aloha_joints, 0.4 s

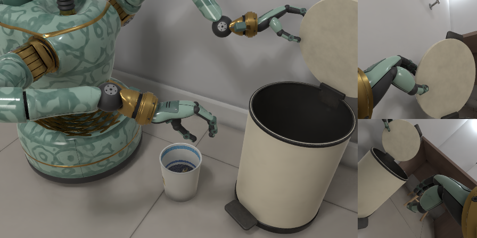R joints 118 57 62 113 37 28 -107, 506 -132 379, 49 24 -84, 77 34 55, 30, tips 12 18 104, 17 60 105, 3 60 105. L joints 137 3 4 91 28 57 19, 607 233 480, 94 -5 -34, -27 -72 -64, 39, tips 12 -14 104, 17 -66 105, 3 -64 105. Torso joints 9. Camera 710 -598 839, -37 67 -64, 88 48 0
[2.396, 0.051, 0.072, 1.588, 0.493, 0.987, 0.332, 0.48, 0.012, -0.014, 0.104, 0.017, -0.066, 0.105, 0.003, -0.064, 0.105, 2.057, 0.996, 1.087, 1.975, 0.645, 0.490, -1.874, 0.37, 0.012, 0.018, 0.104, 0.017, 0.060, 0.105, 0.003, 0.060, 0.105, 0.009]

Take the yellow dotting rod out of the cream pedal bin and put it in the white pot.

[2.356, -0.029, 0.079, 1.779, 0.244, 1.286, 0.461, 0.47, 0.013, -0.014, 0.104, 0.018, -0.063, 0.105, 0.003, -0.064, 0.105, 2.054, 0.993, 1.089, 1.973, 0.642, 0.490, -1.870, 0.37, 0.012, 0.018, 0.104, 0.017, 0.059, 0.105, 0.003, 0.060, 0.105, 0.009]
